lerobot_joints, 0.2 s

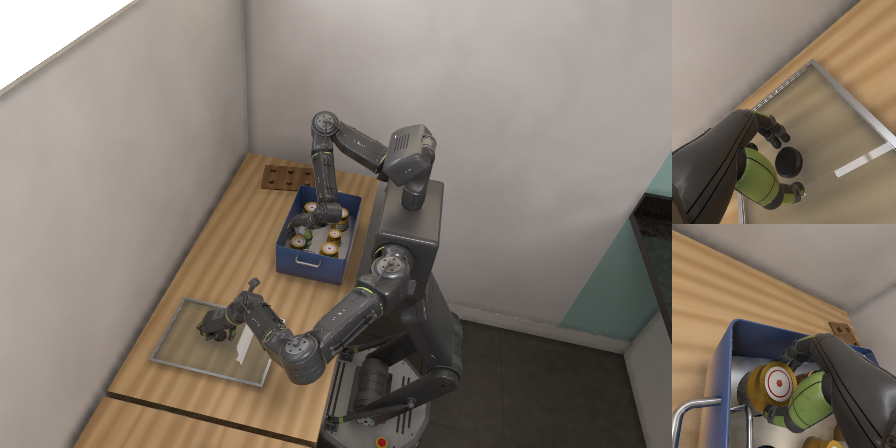R joints 106 18 -122 134 62 -92 149, 359 -104 101, 1 -1 -100, 86 -51 1, 51, tips 16 14 124, 24 81 125, 6 78 125, -10 43 56, -22 42 51. L joints 82 62 -106 109 42 -50 68, 503 287 35, 0 1 -100, -100 -1 0, 55, tips 15 -12 124, 24 -82 125, 6 -82 125, -10 -40 66, -21 -39 59. Torso joints 468. Base. Camera 86 1122 1348, 9 -73 -68, -97 -20 9
{"right_j1.pos": 106.5, "right_j2.pos": 18.4, "right_j3.pos": -121.8, "right_j4.pos": 133.8, "right_j5.pos": 62.1, "right_j6.pos": -92.3, "right_j7.pos": 148.7, "right_grip.pos": 53, "right_thumb_x.pos": 15.8, "right_thumb_y.pos": 13.7, "right_thumb_z.pos": 124.4, "right_index_x.pos": 24.1, "right_index_y.pos": 80.7, "right_index_z.pos": 125.4, "right_middle_x.pos": 6.1, "right_middle_y.pos": 78.4, "right_middle_z.pos": 125.4, "right_ring_x.pos": -9.9, "right_ring_y.pos": 43.0, "right_ring_z.pos": 56.2, "right_little_x.pos": -21.7, "right_little_y.pos": 41.5, "right_little_z.pos": 50.9, "left_j1.pos": 82.0, "left_j2.pos": 62.3, "left_j3.pos": -105.9, "left_j4.pos": 108.5, "left_j5.pos": 41.8, "left_j6.pos": -50.1, "left_j7.pos": 68.2, "left_grip.pos": 57, "left_thumb_x.pos": 15.0, "left_thumb_y.pos": -12.0, "left_thumb_z.pos": 124.2, "left_index_x.pos": 23.7, "left_index_y.pos": -82.0, "left_index_z.pos": 125.5, "left_middle_x.pos": 6.1, "left_middle_y.pos": -81.5, "left_middle_z.pos": 125.4, "left_ring_x.pos": -10.1, "left_ring_y.pos": -40.0, "left_ring_z.pos": 65.8, "left_little_x.pos": -21.0, "left_little_y.pos": -38.7, "left_little_z.pos": 59.4, "t1.pos": 467.9, "forward.pos": 0.0, "left.pos": 0.0, "turn_left.pos": 0.0}

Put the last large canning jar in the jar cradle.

{"right_j1.pos": 106.2, "right_j2.pos": 18.1, "right_j3.pos": -121.8, "right_j4.pos": 133.6, "right_j5.pos": 62.0, "right_j6.pos": -92.5, "right_j7.pos": 149.0, "right_grip.pos": 39, "right_thumb_x.pos": 15.8, "right_thumb_y.pos": 15.1, "right_thumb_z.pos": 124.4, "right_index_x.pos": 24.0, "right_index_y.pos": 80.2, "right_index_z.pos": 125.4, "right_middle_x.pos": 6.1, "right_middle_y.pos": 77.4, "right_middle_z.pos": 125.5, "right_ring_x.pos": -10.1, "right_ring_y.pos": 42.5, "right_ring_z.pos": 55.8, "right_little_x.pos": -21.3, "right_little_y.pos": 41.5, "right_little_z.pos": 50.8, "left_j1.pos": 82.0, "left_j2.pos": 62.3, "left_j3.pos": -105.9, "left_j4.pos": 108.5, "left_j5.pos": 41.8, "left_j6.pos": -50.1, "left_j7.pos": 68.2, "left_grip.pos": 58, "left_thumb_x.pos": 15.0, "left_thumb_y.pos": -11.2, "left_thumb_z.pos": 124.4, "left_index_x.pos": 23.6, "left_index_y.pos": -81.9, "left_index_z.pos": 125.5, "left_middle_x.pos": 6.0, "left_middle_y.pos": -81.6, "left_middle_z.pos": 125.5, "left_ring_x.pos": -9.6, "left_ring_y.pos": -40.7, "left_ring_z.pos": 65.5, "left_little_x.pos": -20.6, "left_little_y.pos": -38.6, "left_little_z.pos": 59.3, "t1.pos": 467.8, "forward.pos": 0.0, "left.pos": 0.0, "turn_left.pos": 0.0}
